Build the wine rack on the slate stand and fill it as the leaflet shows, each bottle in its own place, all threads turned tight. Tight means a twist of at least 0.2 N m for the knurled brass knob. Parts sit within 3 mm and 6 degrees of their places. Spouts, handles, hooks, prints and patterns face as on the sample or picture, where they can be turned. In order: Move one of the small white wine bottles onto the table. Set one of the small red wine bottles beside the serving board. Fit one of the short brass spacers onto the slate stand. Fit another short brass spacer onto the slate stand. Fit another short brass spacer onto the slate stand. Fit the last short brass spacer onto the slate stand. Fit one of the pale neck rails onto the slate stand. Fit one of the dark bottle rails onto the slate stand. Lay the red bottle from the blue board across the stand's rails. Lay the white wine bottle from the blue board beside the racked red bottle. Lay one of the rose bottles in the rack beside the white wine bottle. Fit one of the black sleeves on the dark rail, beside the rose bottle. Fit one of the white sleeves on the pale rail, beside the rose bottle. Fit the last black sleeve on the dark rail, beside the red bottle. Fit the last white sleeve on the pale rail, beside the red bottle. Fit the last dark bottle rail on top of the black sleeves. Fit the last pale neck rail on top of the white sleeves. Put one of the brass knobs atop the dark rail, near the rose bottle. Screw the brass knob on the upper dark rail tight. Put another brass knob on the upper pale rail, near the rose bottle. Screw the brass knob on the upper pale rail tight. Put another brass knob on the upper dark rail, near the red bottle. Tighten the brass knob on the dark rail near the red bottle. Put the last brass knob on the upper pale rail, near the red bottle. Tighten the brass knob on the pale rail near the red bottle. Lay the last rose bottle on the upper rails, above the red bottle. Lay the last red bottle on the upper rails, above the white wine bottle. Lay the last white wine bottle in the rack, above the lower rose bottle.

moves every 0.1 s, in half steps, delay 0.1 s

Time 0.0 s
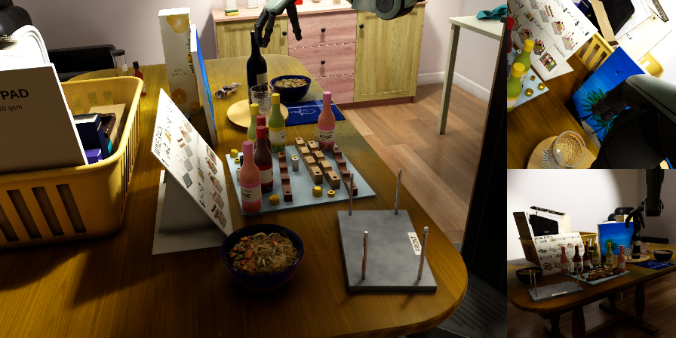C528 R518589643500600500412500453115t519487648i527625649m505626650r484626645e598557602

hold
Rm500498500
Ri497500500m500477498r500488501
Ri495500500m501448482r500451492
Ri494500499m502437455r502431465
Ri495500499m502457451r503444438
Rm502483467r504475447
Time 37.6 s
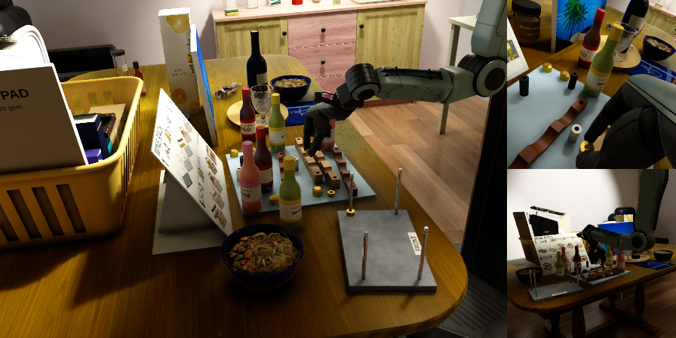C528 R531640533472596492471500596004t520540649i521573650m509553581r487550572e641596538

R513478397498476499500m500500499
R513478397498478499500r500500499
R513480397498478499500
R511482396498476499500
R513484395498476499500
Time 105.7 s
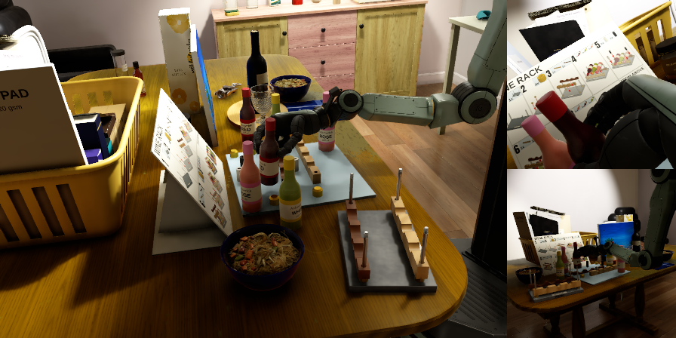C528 R505630518453541422412485546044t519525648i531588650m508590650r487551568e645620550

R549472455525478519500
R549472455525478517500
R549476455524478516500
R549478455524478516500
R549480455524478516500
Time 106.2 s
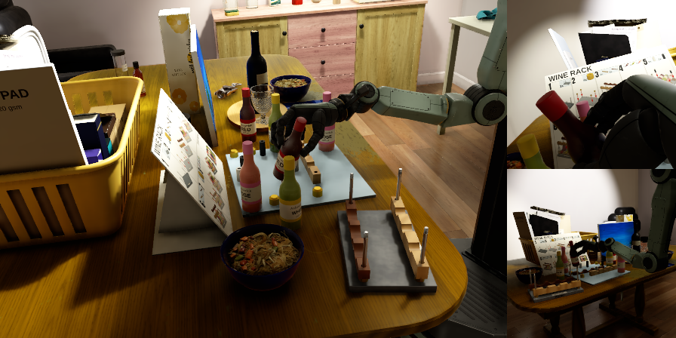C528 R519624506461553425410463521044t519525648i531588650m508590650r487552567e653621549

R549480455523476518500
R547482455525476519500
R545482454525478517500
R546484452524478516500
R544486451524478516500
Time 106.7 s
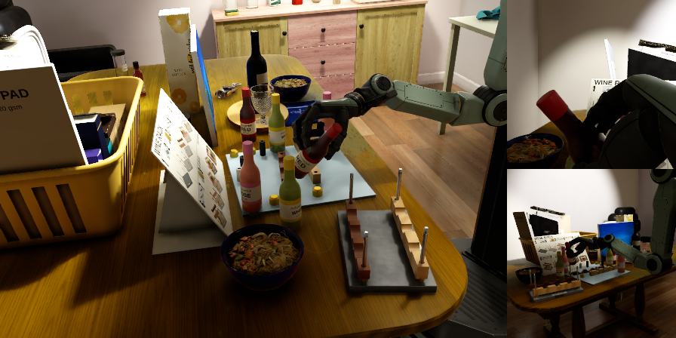C528 R532620493466565432416446491044t520525648i531588650m508589650r487552567e658621548

R540490450523476518500
R539494447523476518500
R538498446523478518500
R534500445523476518500
R532502444521476517500
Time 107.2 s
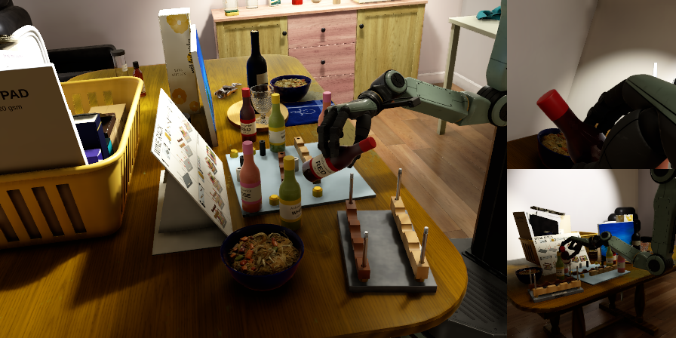C528 R543620479468574441432439460044t520525648i531588650m508589650r487552567e659622547

R529506445521476517500
R528510444523476518500
R526512442523476518500
R525514441521478517500
R525516441521476517500
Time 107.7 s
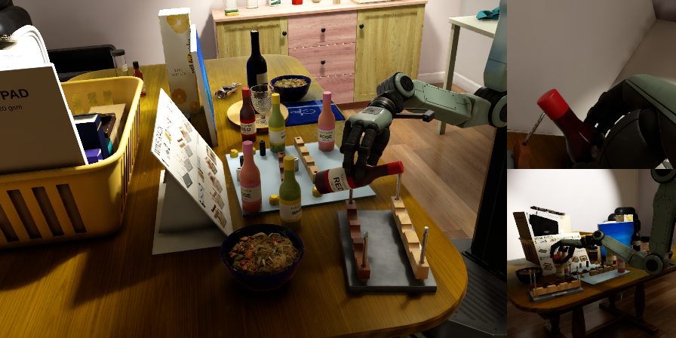C528 R550623464467580450452440436044t520525648i531588650m508589650r487552567e656621546

R525518441521476517500
R525520441521476517500
R523522440522476520500
R522524442520476519500
R520534446519478517500
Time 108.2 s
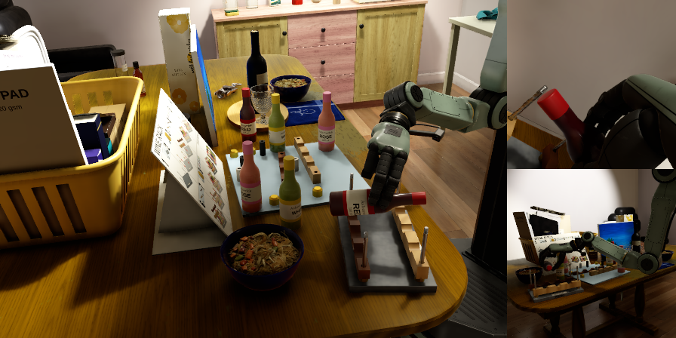C528 R557631446463584460482451415044t521525648i531588650m508589650r487552567e650620539

R519542454516482513500
R512542472510488508500
R505532489
R503516499499498502500
R502504501499500502500
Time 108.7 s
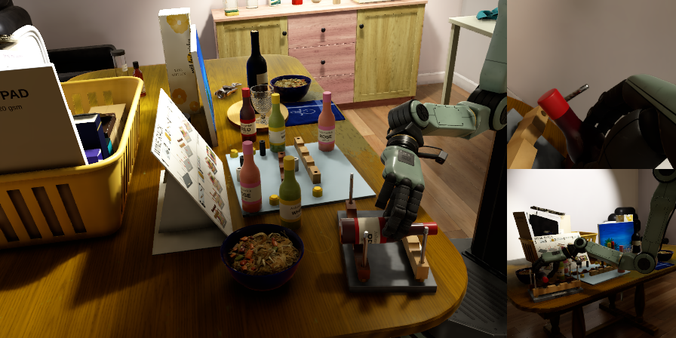C528 R559641439461584463493458410044t521525648i531588650m508589650r487552567e648620537

hold
hold
R499512502501498503500
R499526502500496504500
R499532502500496504500
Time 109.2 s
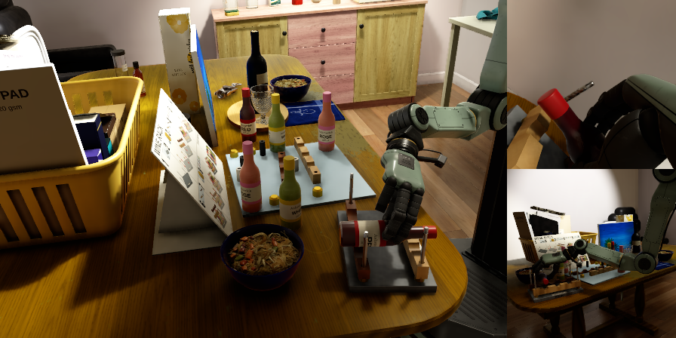C528 R559644439460584463495458409044t521525648i531588650m508589650r487552567e649620537

R499528502500498504500
R500524500
R502518501
Rt501535489
hold
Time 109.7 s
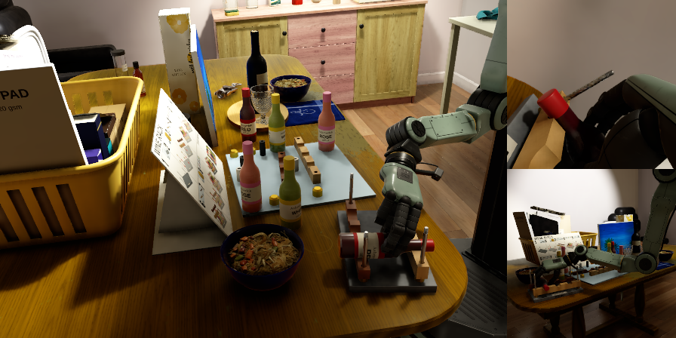C528 R559650439459583463497458409044t521525648i531588650m508589650r487552567e649620538

hold
R500500500t500518496i499491498m500490497
Rt501500500i500499500m500499500
Rt500499500i500501500m500501500
hold
Ri500501500m500501500
Rt499500500i500501500m500501500
Rt500496500i500505500m500505500r500500501
Rt499491500i500509500m500509500r500498505
Rt499493500i500506500m500506500r500499506
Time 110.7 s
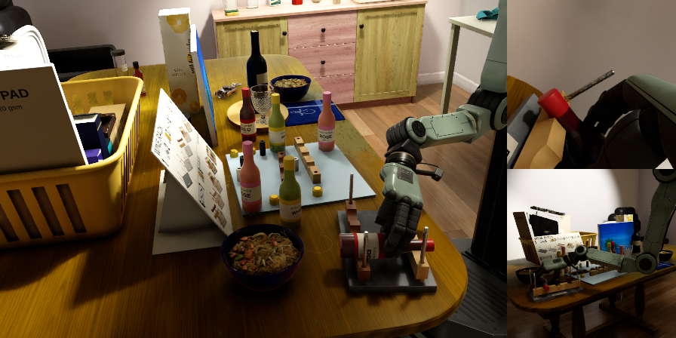C528 R559650439459583463497458409058t520518649i531595650m509596650r487551569e650620538

Rt499497500m500501500r500499506
Ri499499500m500498500r500499506
Rr500498505
Rr500498504
hold
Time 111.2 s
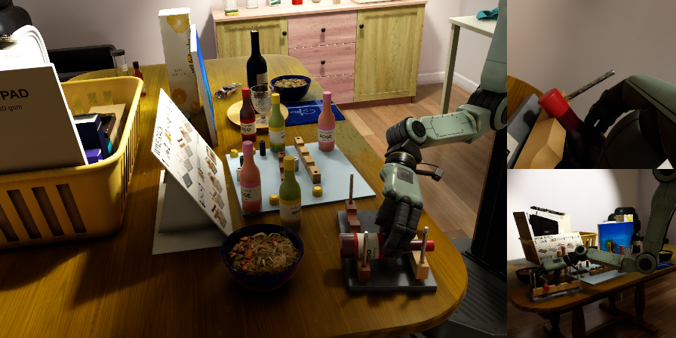C528 R559650439459583463497458409062t520515649i530597650m509597650r487548579e650620538

hold
R500482506
R501460513
R500434515
R499418519497502497500t500498500i500502500m500502500
R493424547489508491500
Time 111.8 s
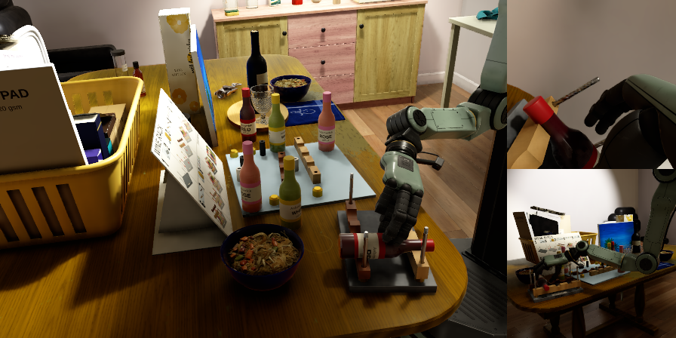C528 R559639442458583463496457410063t520515649i530597650m509597650r487548579e649620538

R487440579480516485500
R482456596475520483500
R480464600475520483500
R480472600475520481500
R478476599474520480500
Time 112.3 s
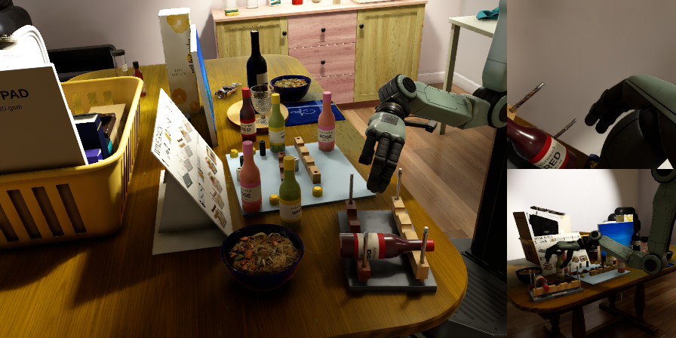C528 R555624465464580452476442422066t520514649i530598650m509599650r487548579e657621546

R477478601474522480500
R477478603474522480500
R477480603473522482500
R475482602475520483500
R473482601475520483500
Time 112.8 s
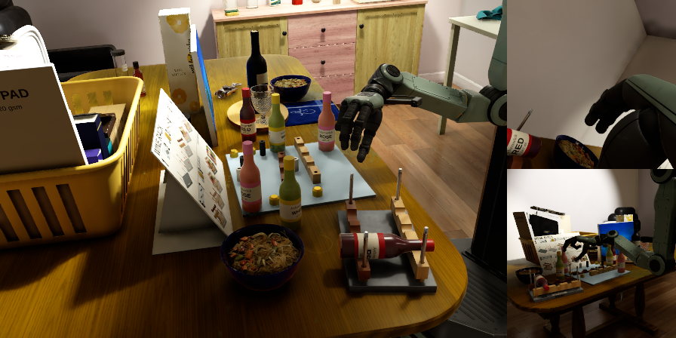C528 R549618492467572439451431446066t520514649i530598650m509599650r487548579e662622549

R473484601473522482500
R473486601473522482500
R472484603473522482500
R472484603473520482500
R473486601473520482500
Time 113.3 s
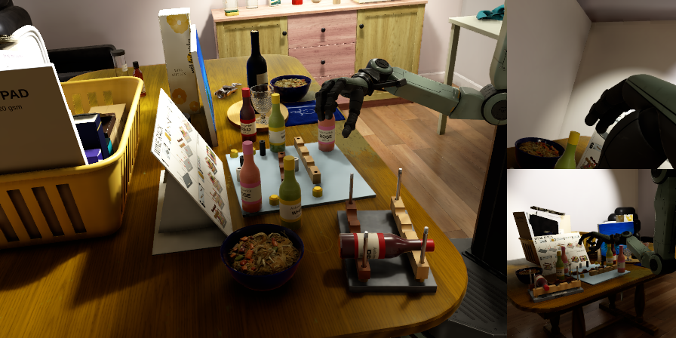C528 R542612520465560428432431476066t520514649i530598650m509599650r487548579e660622551

R473488601473522482500
R472488603473522482500
R471490601473522482500
R471492601473522482500
R474494600472522484500
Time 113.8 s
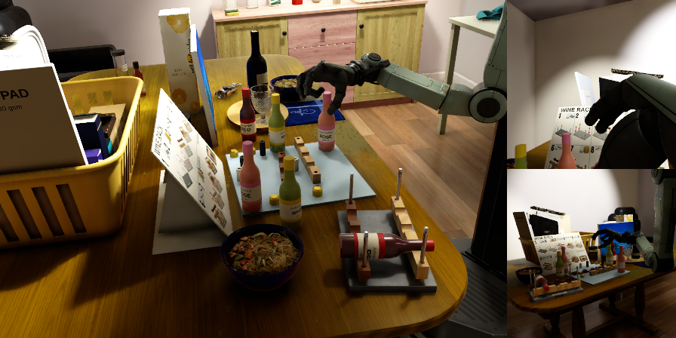C528 R535608547459546421419441508066t520514649i530598650m509599650r487548579e654621555

R475496598472520484500
R476502594472520484500
R477510592472522484500
R478518588472522484500
R481526583472522484500
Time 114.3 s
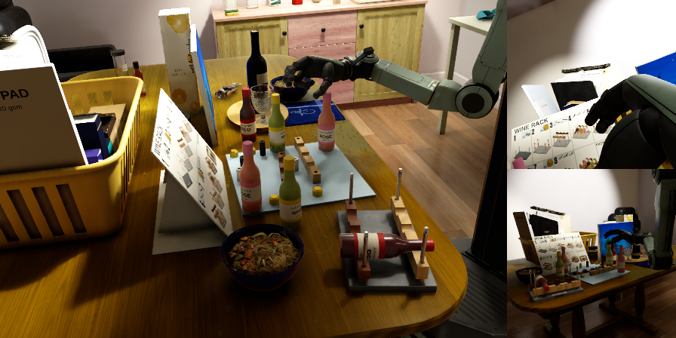C528 R528608574450531419416460537066t520514649i530598650m509599650r487548579e649620562

R483536577471522486500
R483550571471522486500
R488570560471522486500
R491584548470520488500
R492590536474518489500
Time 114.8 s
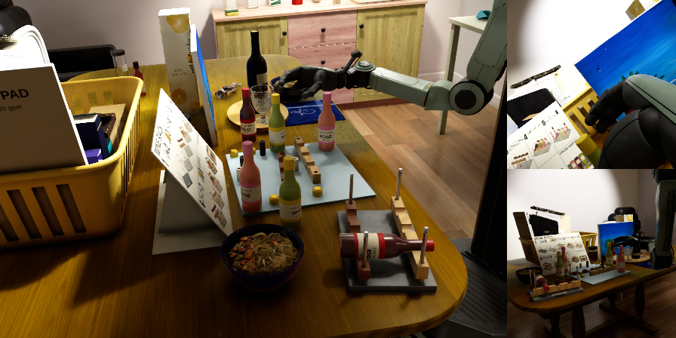C528 R523621593438516423422486561066t520514649i530598650m509599650r487548579e648619564

R489586521478516491500
R484564502486512492500
R482540490493508495500
R490518492
hold
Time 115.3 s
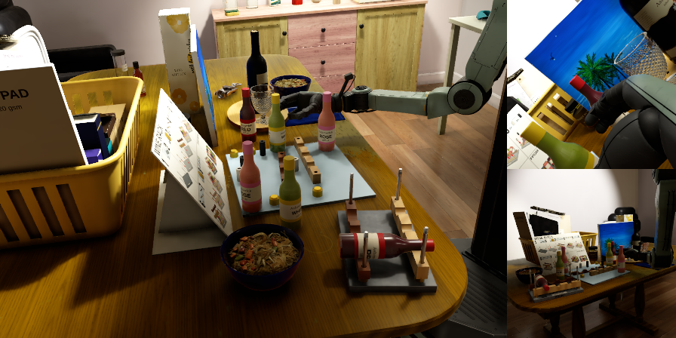C528 R519638596431508428428500570066t520514649i530598650m509599650r487548579e647619564

hold
R489504489
R477508477
R469510470
R466508466
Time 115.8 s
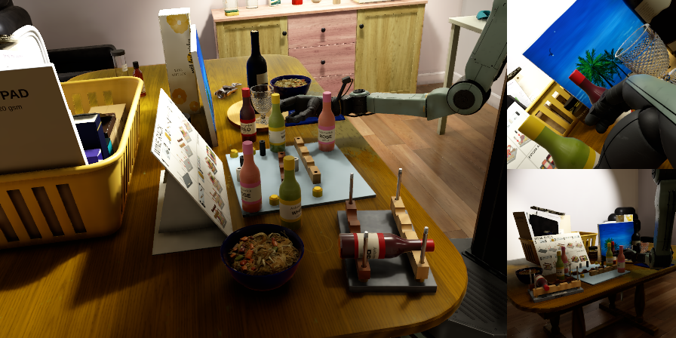C528 R516639593430509429428500570066t520514649i530598650m509599650r487548579e645618564

R471506471
R479504478
R489502489
hold
R500500500
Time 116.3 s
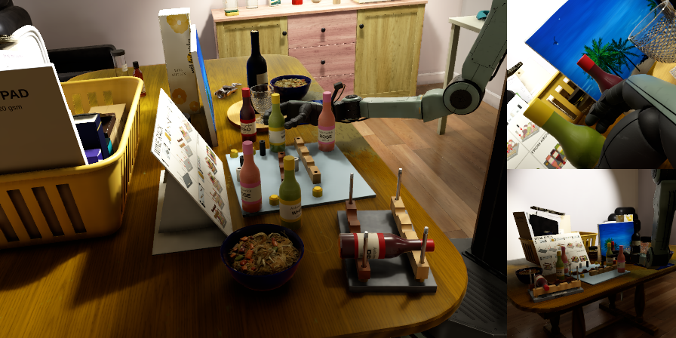C528 R510641587430509429429500570066t520514649i530598650m509599650r487548579e643618564

Rt500502500i500498500m500498500
Rt500506500i500495500m500494500
Rt500509500i500492500m500491500
Rt500511500i500490500m500490500
Rt500510500i500490500m500494500
Rt500497500i500495500m500499500
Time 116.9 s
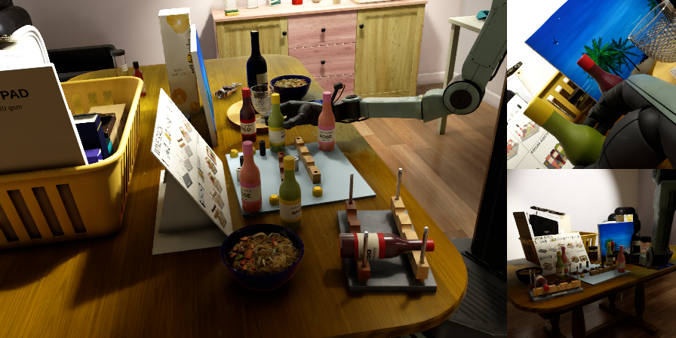C528 R510641587430509429429500570048t519521649i531588650m509589650r487548579e643618564

Rt500505499i500498500m499496499
Rt502521496i499492498m499489497r500501497
Rt503535491i499486497m499484495r500500496
Rt503537490i498484496m500483494
Rt503537489i498481495m500480493r500500497
Rr500500497
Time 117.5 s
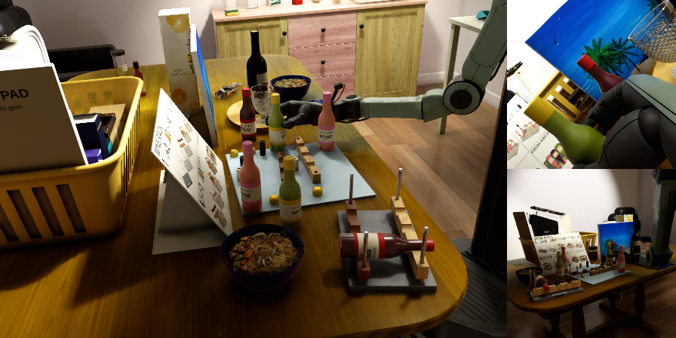C528 R510641587430509429429500570044t520524649i531587650m509588650r487548575e643618564

Rr500500497
Rr500501497
Rr500501497
R500496500
R502480496502498501500r500501497
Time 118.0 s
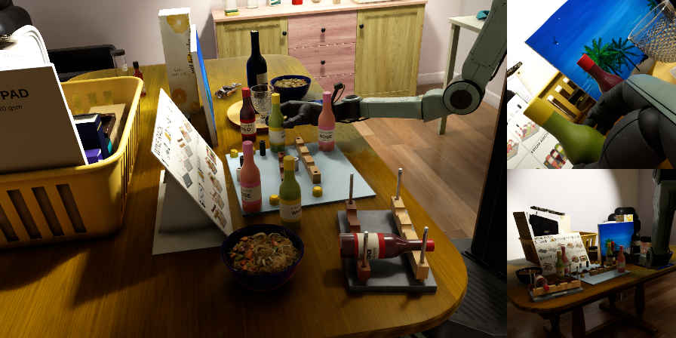C528 R510641587430509429429500570044t519524649i531587650m509588650r487549570e643618563

R505460493506494502500
R511438483514488504500
R520426472521482507500r500502499
R525426465525478508500
R527432461527476509500
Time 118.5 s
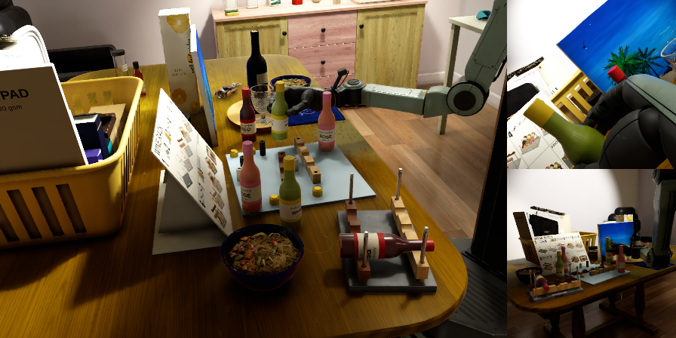C528 R514625581439518422420487559044t519524649i531587650m509588650r487552567e646619562

R528436458526474511500
R531440457526474511500
R533446451526474511500
R533452447527474513500
R532460440526474515500
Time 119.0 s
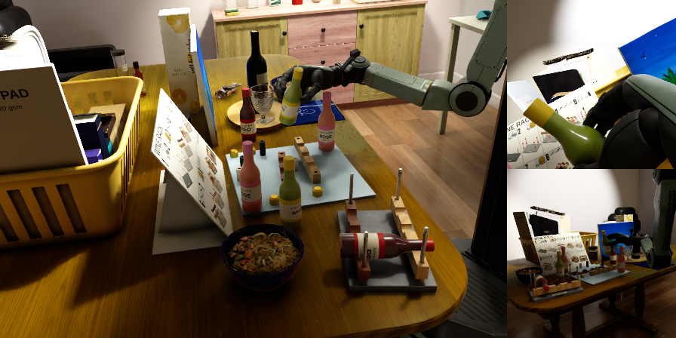C528 R524611568456534417412467533044t519524649i531587650m509588650r487552567e646619562

R531468431524474516500t505537489
R530480422521474517500
R530488417523474518500
R530492413522474520500
R529498410519476521500
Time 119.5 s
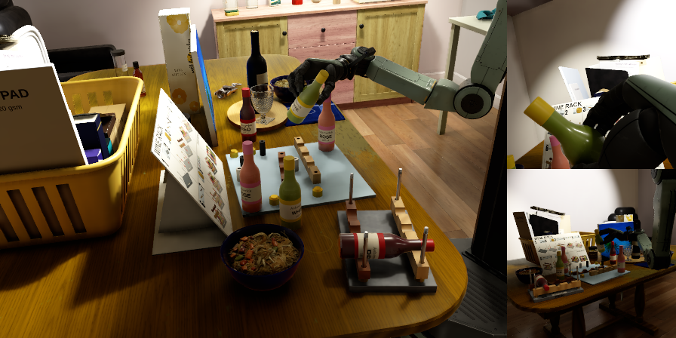C528 R532606546469547418415448502044t520523649i531587650m509587650r487552567e648620558

R528504406519476521500
R527508403519474521500
R525510402519474521500
R526514400518474520500
R526516400517476522500
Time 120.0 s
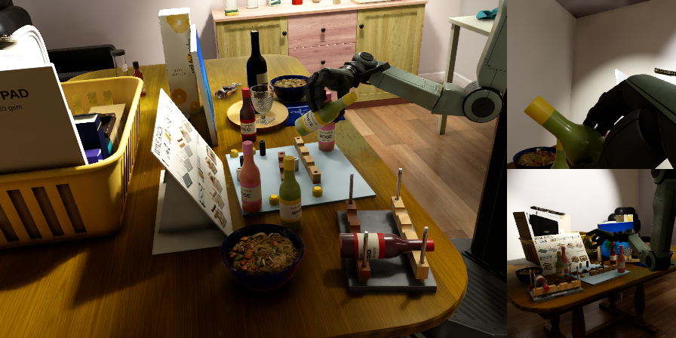C528 R540610519478558421429435472044t521523649i531587650m509587650r487552567e651621553

R526516400519476523500
R526518400519474523500t503537489i498482496m499482494
R526520400517474522500
R526524400517476522500
R526528400517476522500
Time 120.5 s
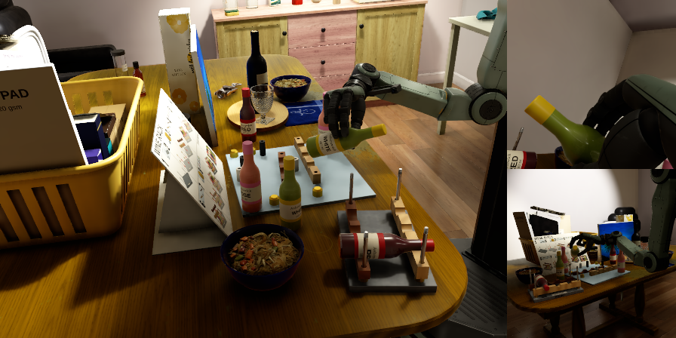C528 R547615494482566427451430448044t521523649i531587650m508587650r487552567e651621550

R527532403518474520500t502536490
R529536404519474521500
R530542406519476523500
R530548413517478522500t501535490i498483496m499483494
R529556425514480519500
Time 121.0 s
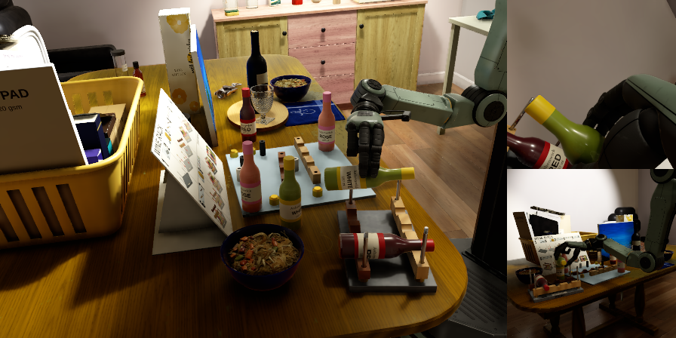C528 R556628465484576437483435426044t521523649i531587650m508587650r487552567e648620545

R522560442512484514500
R512552466506490507500
R504538486501496503500
R501518498
hold
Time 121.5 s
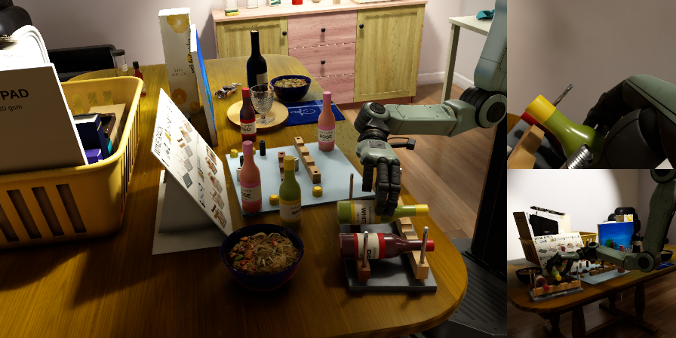C528 R559640456484578440494438422044t521523649i530587650m508587650r487552567e647620543

hold
R500498500501500503500
hold
R499500502t500535490
R499512502499498502500
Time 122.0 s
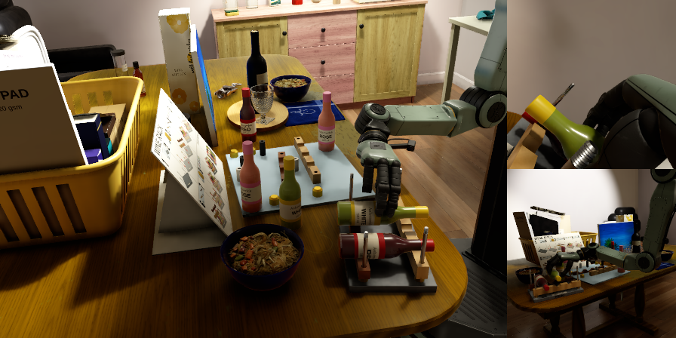C528 R559641456484578440494439421044t521523649i530587650m508587650r487552567e647620543

R500524500500496504500
R500528500
R497526501499498502500
R499522502499498502500
R499516502
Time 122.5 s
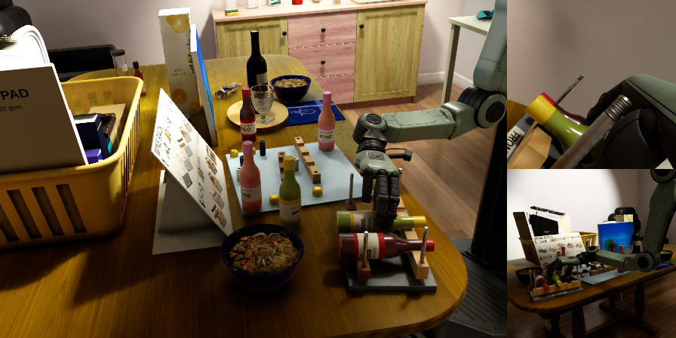C528 R559648456483578439498438421044t520523649i530587650m508587650r487552567e646620543

hold
R502500501
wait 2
R500500500t499526493i499487497m500487496
Rt500509499i500496499m500496499
Rt500499500i500501500m500501500
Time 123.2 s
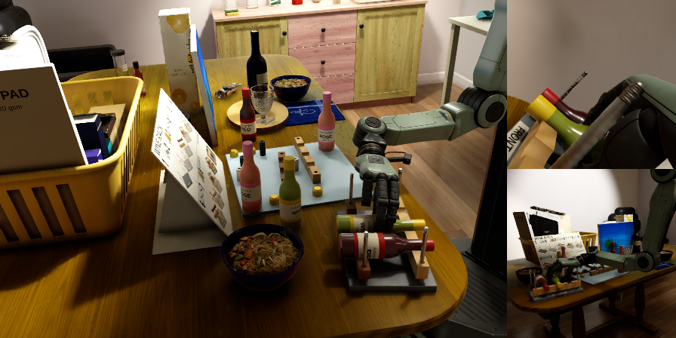C528 R559649456483578439498438421045t520523649i530587650m508587650r487552567e646620542

hold
Ri500501500
Rt500500499m500501500
Rt500498500i500503500m500503500
Rt500494500i500506500m500506499r500498503
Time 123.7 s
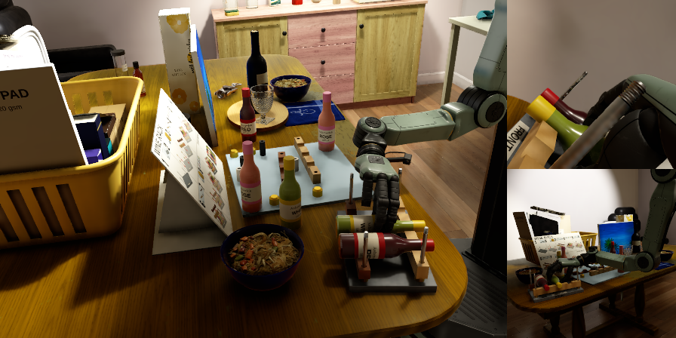C528 R559649456483578439498438421051t521520648i530590650m508590651r487552567e646620543

Rt499493500i500508500m500507499r500497507
Rt499496500i500505500r500497508
Rt499499500m500502500r500499507
Rr500500505
Rt500501500
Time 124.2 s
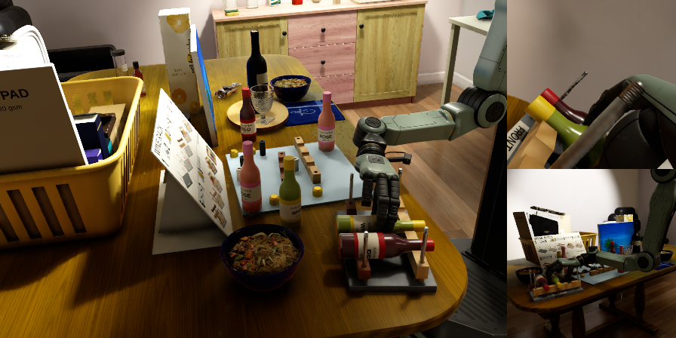C528 R559649456483578439498438421063t520515649i531597650m508597650r487549577e646620543

Rr500500502
hold
hold
R501484509
R501464518
R500442520
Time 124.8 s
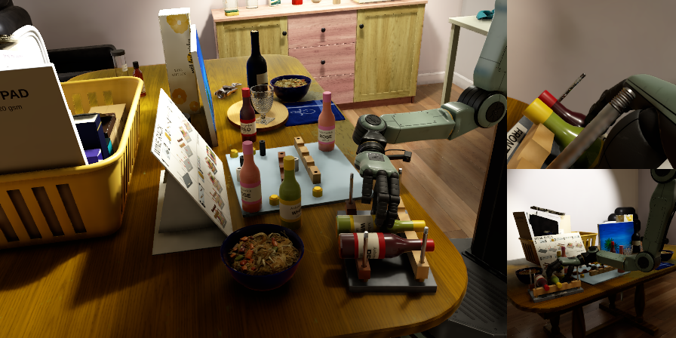C528 R559645458483578439498438421063t520515649i531597650m508597650r487549579e646620543

R499426519499502497500
R486422522493508491500
R473432528486514481500t500498500i500502500m500502500
R465446533481516477500
R462460534480518476500
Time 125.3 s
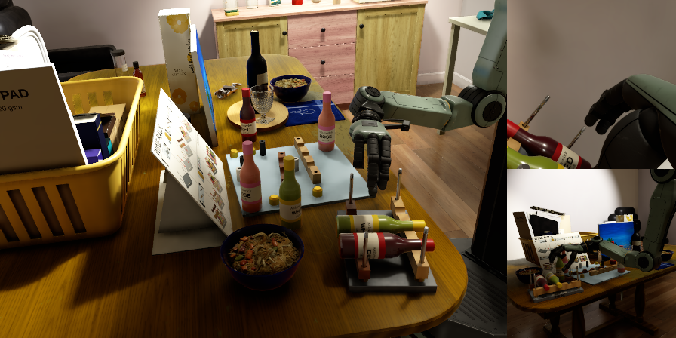C528 R554626465486574434483433428065t520514649i531598650m508598650r487549579e645619545

R462470534480518476500
R463474537480518476500
R464478539480520476500
R464484539480520474500
R464490539481518477500
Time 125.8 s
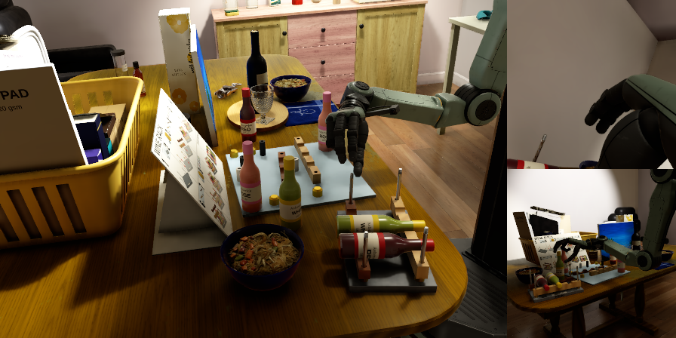C528 R544619475490562423455428448066t520514649i531599650m508599650r487549579e644619547

R463494541481518477500
R463500543480520476500
R463506543480520476500
R463510543481518477500
R463512543481518479500
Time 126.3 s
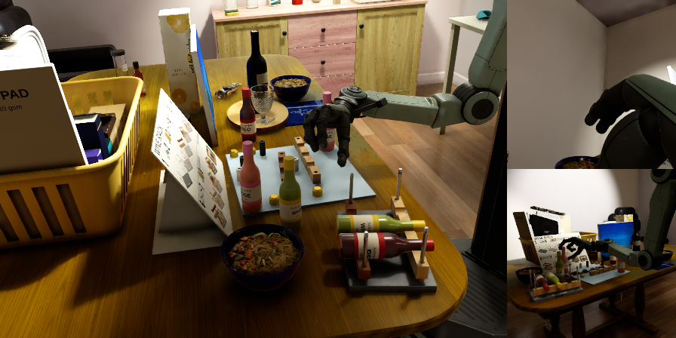C528 R534619487488549414431433471066t520514649i531599650m508599650r487549579e643619549

R461514542479520478500
R461516542480520476500
R459518541481518477500
R460520540481518477500
R459522537480520476500
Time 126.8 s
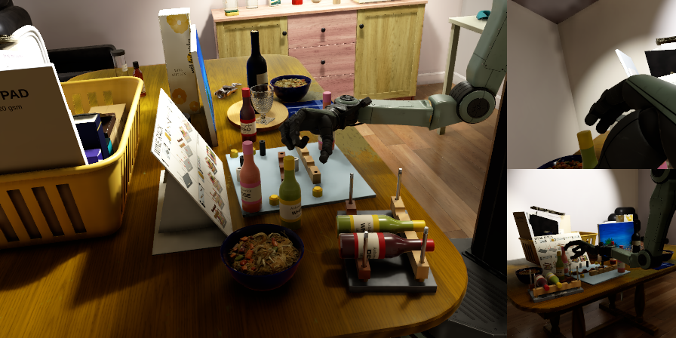C528 R522623498482534408415447497066t520514649i531599650m508599650r487549579e641619550

R459522537480520476500
R459522537480518476500
R458524534480518476500
R456526534481518477500
R457524536481518477500
